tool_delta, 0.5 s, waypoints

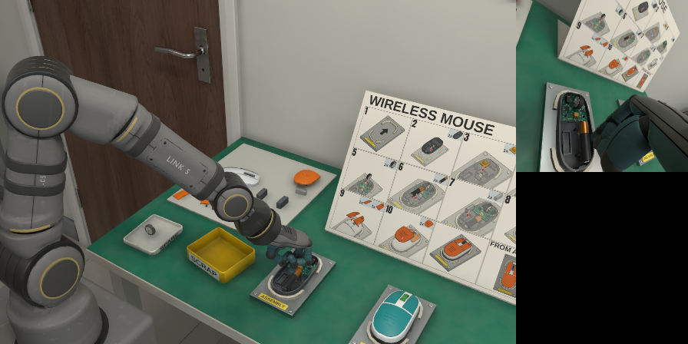R 44 702 737, -1 100 0, 98 1 19, 0, tips 18 37 68, 15 41 105, 5 36 63. Base. Camera 756, -1 55 83, 100 2 0

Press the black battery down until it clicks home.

R500501518499500491500t500500500i500500500m500500500 B500500500
